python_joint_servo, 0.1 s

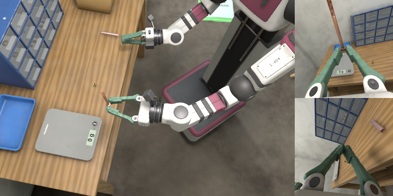R joints -20 -6 80 -138 -35 43, 392 -264 837, 86 -51 -6, -11 -7 -99, 0. L joints 25 -2 64 -93 36 93, 601 10 984, 72 -70 -6, -69 -72 4, 11. Torso joints 791. Camera 683 283 1722, -23 -29 -93, -83 56 3
right.servo_j([-0.357, -0.112, 1.403, -2.400, -0.619, 0.748])
right.gripper.move(0.000)
left.servo_j([0.435, -0.032, 1.116, -1.625, 0.632, 1.625])
left.gripper.move(0.011)
torso.move(0.791)

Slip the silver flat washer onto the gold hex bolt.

right.servo_j([-0.404, -0.105, 1.498, -2.319, -0.442, 0.506])
right.gripper.move(0.036)
left.servo_j([0.409, 0.045, 1.116, -1.703, 0.811, 1.795])
left.gripper.move(0.000)
